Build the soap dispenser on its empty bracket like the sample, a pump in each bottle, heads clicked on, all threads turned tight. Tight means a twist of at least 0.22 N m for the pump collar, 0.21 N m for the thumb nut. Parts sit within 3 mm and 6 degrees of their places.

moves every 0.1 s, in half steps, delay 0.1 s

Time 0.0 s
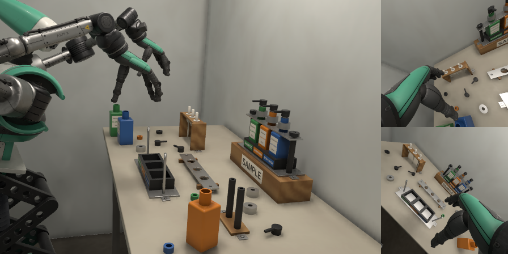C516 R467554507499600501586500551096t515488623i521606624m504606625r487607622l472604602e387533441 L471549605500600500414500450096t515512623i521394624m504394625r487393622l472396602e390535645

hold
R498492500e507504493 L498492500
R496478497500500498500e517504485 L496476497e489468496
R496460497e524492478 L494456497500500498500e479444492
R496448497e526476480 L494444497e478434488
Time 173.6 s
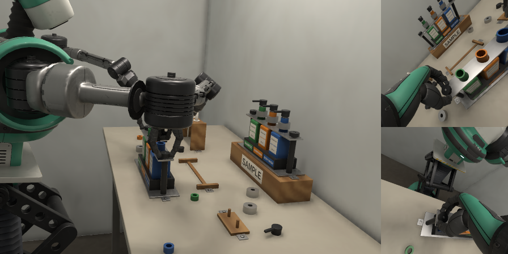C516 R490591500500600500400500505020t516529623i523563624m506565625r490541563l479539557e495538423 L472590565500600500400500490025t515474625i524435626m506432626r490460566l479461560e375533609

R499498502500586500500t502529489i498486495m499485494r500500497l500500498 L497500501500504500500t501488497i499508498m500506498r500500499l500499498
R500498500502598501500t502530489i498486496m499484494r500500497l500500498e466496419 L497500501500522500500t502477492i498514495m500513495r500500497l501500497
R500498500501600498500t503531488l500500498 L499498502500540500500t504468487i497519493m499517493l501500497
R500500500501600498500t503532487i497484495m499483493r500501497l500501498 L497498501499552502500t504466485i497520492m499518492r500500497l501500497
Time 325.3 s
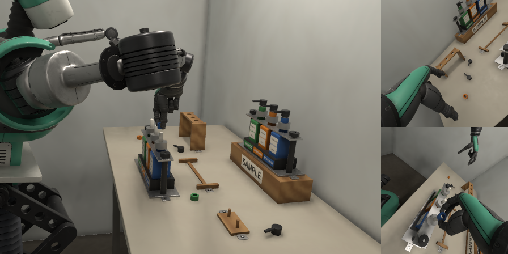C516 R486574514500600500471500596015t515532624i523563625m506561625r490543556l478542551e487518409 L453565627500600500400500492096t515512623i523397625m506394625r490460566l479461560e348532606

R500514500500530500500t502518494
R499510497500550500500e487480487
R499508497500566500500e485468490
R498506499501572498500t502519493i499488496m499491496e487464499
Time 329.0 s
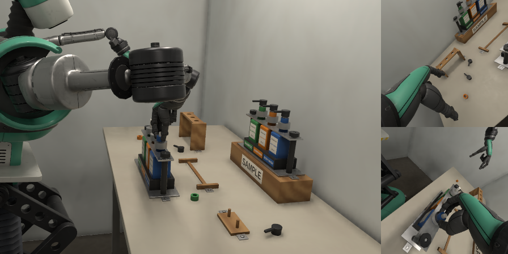C516 R486583514499600500455500589015t515532624i523562625m506561625r490543556l478542551e490524412 L453565627500600500400500492096t515512623i523397625m506394625r490460566l479461560e348532606

R501498498500534500500t501518494i499489496m500493497
R501500498501554498500t501517494e484476478
R498502499501570498500t502517494
R498502499500578500500t504516495i498490497
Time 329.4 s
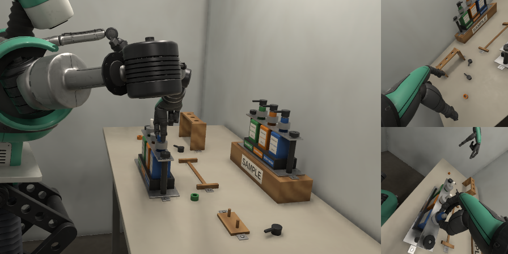C516 R486583514500600500483500599015t512532624i524562625m507562626r490543556l478542551e488522409 L453565627500600500400500492096t515512623i523397625m506394625r490460566l479461560e348532606

R500502500502580501500t505519493i497489496m499491496e495494492
R500502500503580499500t505523491i497487495m499489495
R500502500501582498500t504526490i497485495m499488495
R500500500500582500500
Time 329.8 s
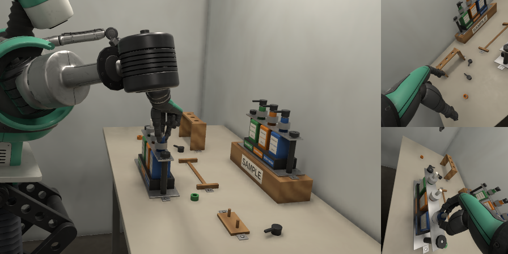C516 R486584514500600500540500592014t515532624i523563625m506561625r490543556l478542551e487519407 L453565627500600500400500492096t515512623i523397625m506394625r490460566l479461560e348532606

R499500502502584501500i498484494
R499500502502584501500e516468575
R500500500500580500500t503524491i498485495m500490496
R500500500498556499500t505523491i498486495
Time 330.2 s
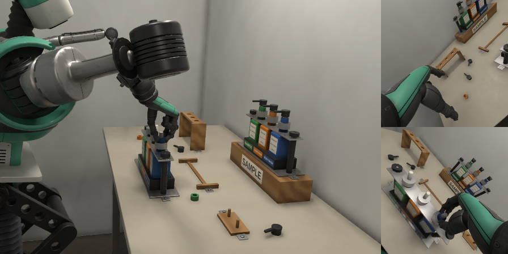C516 R486584514500600501588500547014t513532624i524562625m506561625r490543556l478542551e491513423 L453565627500600500400500492096t515512623i523397625m506394625r490460566l479461560e348532606

Rt505522492i498487496m500491496
Rt505518494i498489496m500492497
R501500498500500500500
Rt505517495m500493497
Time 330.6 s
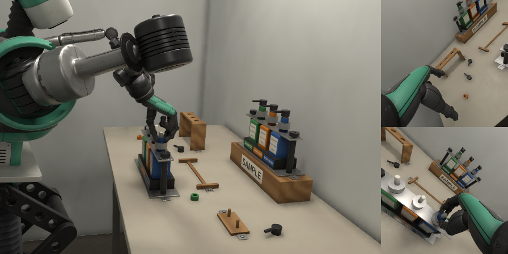C516 R486584514500600500593500537014t513532624i524562625m506561626r490543556l478542551e491512427 L453565627500600500400500492096t515512623i523397625m506394625r490460566l479461560e348532606

Rt505516495i498490497
Rt504514496i498492498m500494498 Lt500499500i500501500m500502500
Rt502506498i499497499m500498499 L500508500500502500500t500493501i500506500m500508500
Rt499500500i500500499m500501500 L502520501500506500500t500488501i500510500m500513500
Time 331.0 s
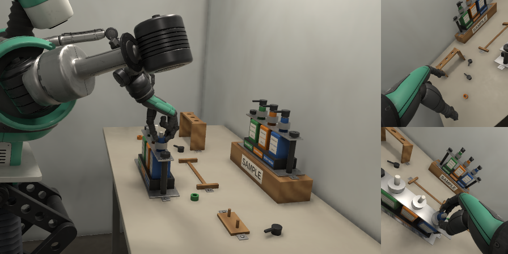C516 R486584514500600500593500537015t513531624i524562625m507562626r490543556l478542551e491512427 L453565627500600500400500493096t515510623i523400626m506396625r490460566l479461560e348532606

Rt500499500i500501500 L503542502500510500500t500485501m500513500
Rt500499500i500502500m500502500 L507566504500514500500t500487500i500509499m500513500
Rt500498500i500502500m500502500 L507588507500518500500t500487500i500511500m500512500
R500498500t500496500i500504500m500505500 L509602508500520500500t500486500i500512500m500512500
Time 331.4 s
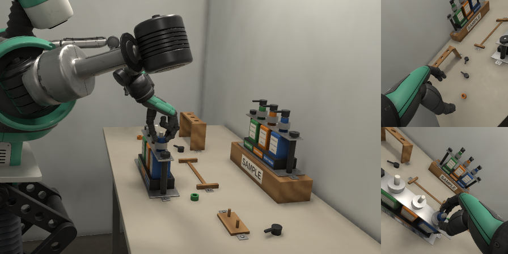C516 R486584514500600500593500537019t513529624i524564625m507564626r490543556l478542551e491512427 L454576628500600500400500501068t515495624i523411625m506411625r490460566l479461560e349533607

R500488500t501493500i500507500m500507500r500500503l500499501 L509610508500520500500t500488500i500512500m500512500e523506508
R500474500r500498506l501498505 L507612507500518500500t500496500i500501500m500501500e529506507
R502460497500496500500t502497500r500496505l501497505 L506598506501516498500t500502500i500501500m501500500e531510508
R506454494500488500500i500501500r500498505l501498506 L504588505501514498500t500498500i500503500m500503500
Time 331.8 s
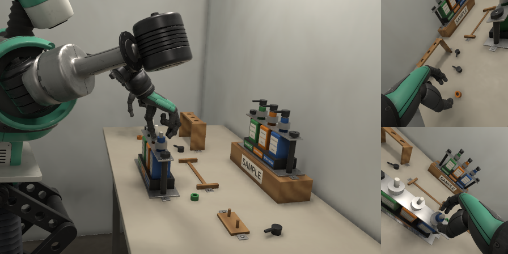C516 R486581514500600500593499538032t514523624i524571625m507570626r490542560l478540554e491511426 L456599630500600500401500515047t515483624i523421626m506421625r490460566l479461560e354535608

R522470484500472500500t501496500i500503500m500504500r500501503l500500503 L502564504500512500500t500492499i500506499m500506499r500500499l500499499
R543492470500456500500r500501503l500501503 L502538501t500499500i500501500m500501500r499500500l500499500
R559518460499444502500t500497500r500500502l501500502 L501518498501502498500t500499500i500501500m500501500
R565536454498440499500l501500501e468556401 Lt501490498i500506499m500505499r500500499l501500499
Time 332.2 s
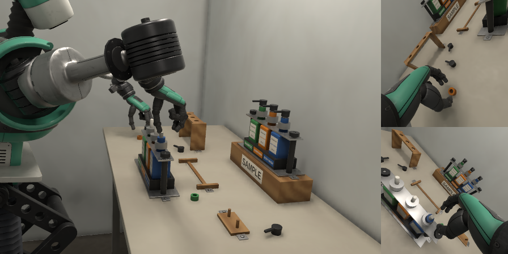C516 R492576510500600500581500559039t515520624i524573625m507574626r490541564l478540558e488514414 L456612631500600500402500522041t515480624i523424625m506424625r490460566l478461559e359538609

R565552454498442499500r500499501l501500501 Lt500499500i500501500m500501500r501500500l501500500
R562562459498444499500
R557576463500446500500 Lt499506501i500497501m500498501r500500501
R549588468501452498500
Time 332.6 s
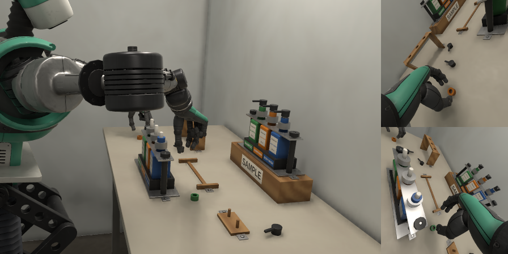C516 R506588501499600500549501587040t515519624i524574625m507575626r490540566l479539559e482525397 L456612630500600500402500522038t515479624i523426625m506426625r491460566l479461559e359538609

R536594473499462497500
R524590482499472497500
R513570491500482500500
R505548496500490500500
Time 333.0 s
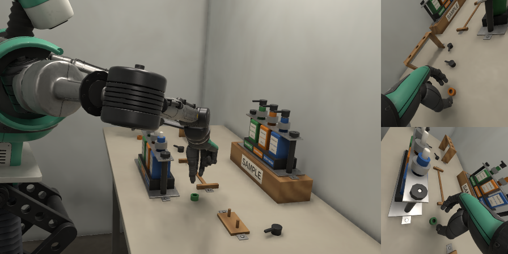C516 R513607496500600500526500597040t515519624i524574625m507575626r490540566l479539559e482532396 L456612630500600500402500522040t515481624i523425626m506426625r490460566l479461559e359538609

R500524500
hold
hold
hold
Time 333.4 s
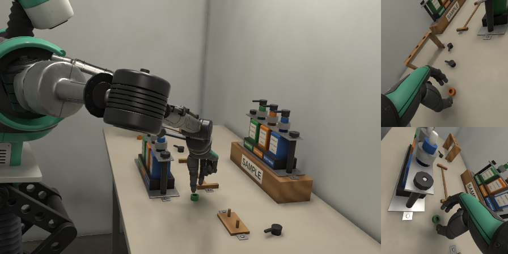C516 R513612496500600500523500597040t515519624i524574625m507575626r490540566l479539559e484534398 L456612631500600500402500522040t515481624i523425626m506426625r490460566l479461559e359538609

hold
L503514499499502502500
L504530500t500497500i500504500m500503500
L504538500t500491500i500509500m500508500
L500536500t500488500i500513500m500512500
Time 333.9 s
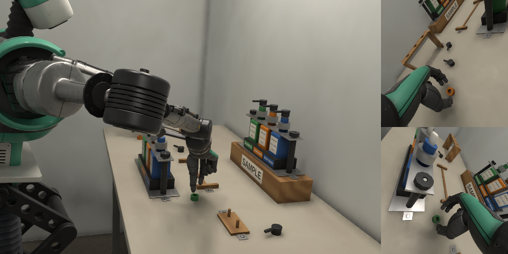C516 R513612496500600500523500597040t515519624i524574625m507575626r490540566l479539559e484534398 L457616631500600500403500523037t515480624i523427626m506427625r490460566l479461559e362539609

L498522499t500494500i500506500m500505500
Lt501495499i500503499m500502499r500500499
L500500500t500499500i500503500m500502500
Lt500497500m500504500
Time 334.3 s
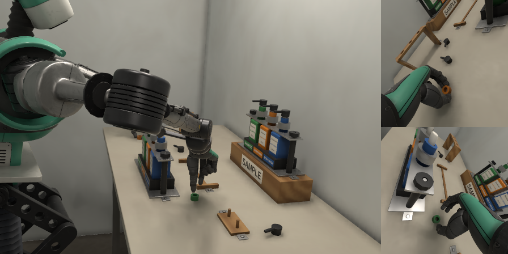C516 R513612496500600500523500597040t515519624i524574625m507575626r490540566l479539559e484534398 L457620631500600499403500523020t515471624i523436626m506435625r490460566l479461559e362540609

Lt500502500
Lt501496499i500501499m500500499
Lt501489497i500503498m500502498r500499498l500500498
Lt502483495i499505497m500504497r500500497
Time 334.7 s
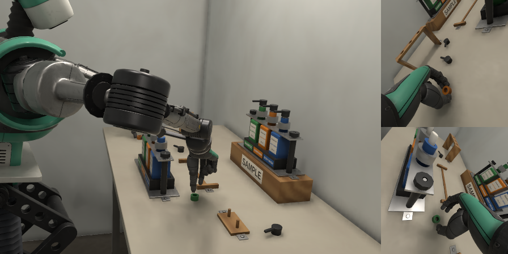C516 R513612496500600500523500597040t515519624i524574625m507575626r490540566l479539559e484534398 L457620631500600500403500523018t515471624i524438626m506437625r490460566l479461559e362540609

Lt501486496i499507498m500506498r500500497l500500497
Lt501487496i499508498m500507498r500500497
L500496500t501487496r500500497l501499498
L500486496500502500500t501486496r500500497l501499498
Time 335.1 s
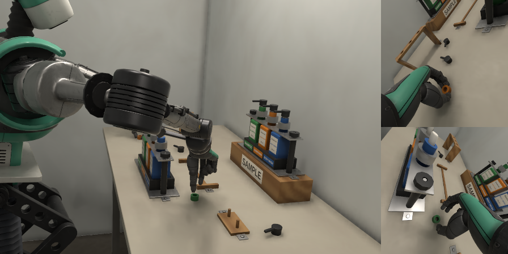C516 R513612496500600500523500597040t515519624i524574625m507575626r490540566l479539559e484534398 L457620631500600500403500523015t515468624i524438625m507437625r490460561l479460556e362540609

L503472488500506500500m499507497r500500497l500499498
L510454466500516500500l500500498
L516442441500524500500r500499497l500500498
L520434420500526500500e496478500
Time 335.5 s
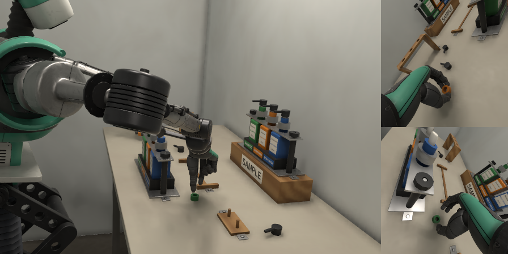C516 R513612496500600500523500597040t515519624i524574625m507575626r490540566l479539559e484534398 L458613626500600500405500531015t515468624i524438625m506437625r490460559l479459554e361539609

L524432406500528500500i498508497l500499498e504478500
L526430400500530500500e512478500
L525432397497530501500r499499499
L527436396497528501500
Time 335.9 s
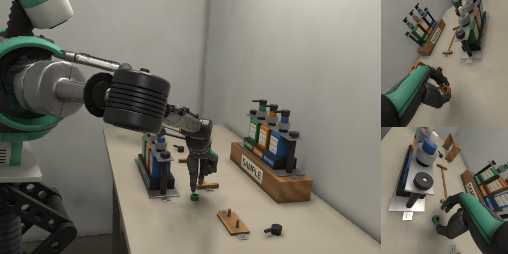C516 R513611496500600500523500597040t515519624i524574625m507575626r490540566l479539559e484534398 L463598606500600501413500550015t515468624i524439625m506437624r491459557l478459552e362535609

L528440394499528502500
L529440395500528500500t502485495r500498499e540474500
L528440394498528499500e552470497
L528444394497530501500
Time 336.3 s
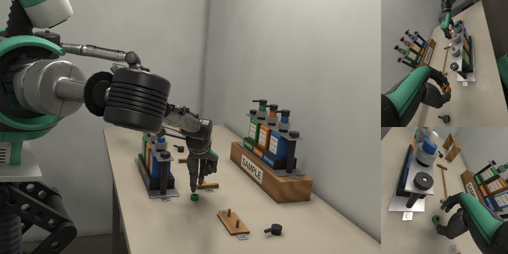C516 R513612496500600500523500597040t515519624i524574625m507575626r490540566l479539559e484533398 L469586583500600500426499567015t515468624i524439625m506437624r490457556l478458551e369530609

L526446393499530502500
L529446392498530499500
L528450390498530499500e570470483
L529456388498530499500e578470474
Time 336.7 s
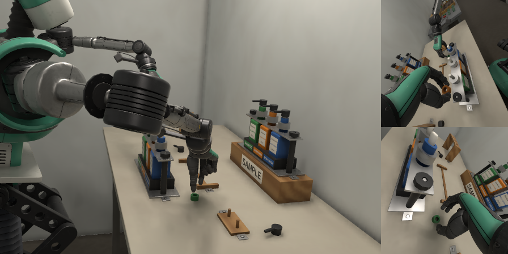C516 R513612496500600500523500597040t515519624i524574625m507575626r490540566l479539559e484534398 L475574560499600500442500582015t515468624i524439625m506437624r490457556l478458551e382525608

L530462391500532500500e582474469
R499500497500498500500 L527480399500532500500e579488465
L523494413498530499500e572494465
R500500500 L513512442497522501500e548504476
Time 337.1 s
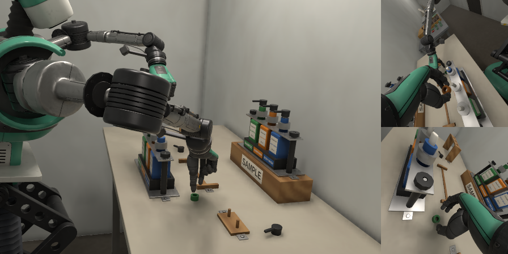C516 R513612496500600500523500597040t515519624i524574625m507575626r490540566l479539559e483534398 L481568535499600500466499594015t515468624i524439625m506437624r490457556l478458551e403519599

L506520473498512499500e524508489
L500516493e508510498
L498504499500502500500
hold
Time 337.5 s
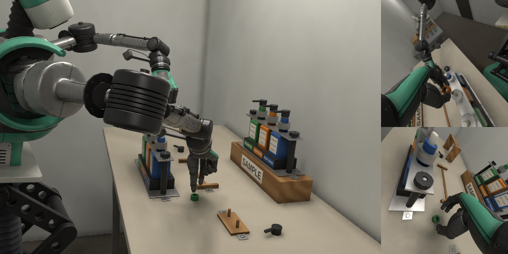C516 R513612496500600500523500597040t515519624i524574625m507575626r490540566l479539559e484534398 L482571531499600500471500596015t515468624i524439625m506437624r490457556l478458551e406521598

hold
hold
hold
hold
L497508505499500497500t502478492i498512496m500510496
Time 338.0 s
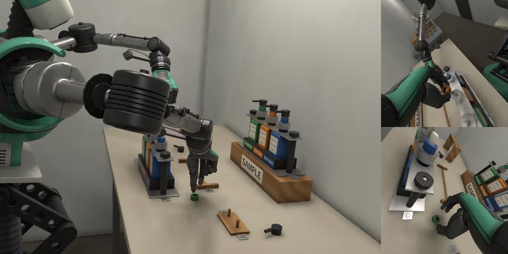C516 R513611496500600500523500597040t515519624i524574625m507575626r490540566l479539559e483534397 L482571531499600500471500596015t515468624i524439625m506437624r490457556l478458551e406521598

L496518507t502475490i498513495m500512495
L494522506t503474490
L498522503500498500500i498513496
L500520500500484500500
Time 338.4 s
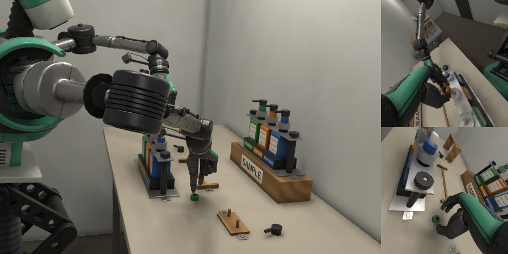C516 R513612496500600500523500597040t515519624i524574625m507575626r490540566l479539559e484534397 L481574532500600500471500596014t515467624i524439625m506437624r490457556l478458551e405522599

L498516499500468500500
L498510499501450498500e473472509
L498508499500436500500e468450501
L498506499500428500500
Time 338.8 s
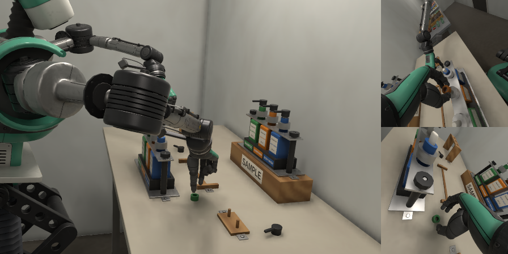C516 R513611496500600500523500597040t515519624i524574625m507575626r490540566l479539559e484534398 L481578532500600500446500584014t515467624i524439625m506437625r490457556l478458551e400517600

L498508499500426500500
L499510497500426500500
L498512499500426500500t508476491m499513495
L501508498502426501500e515436455
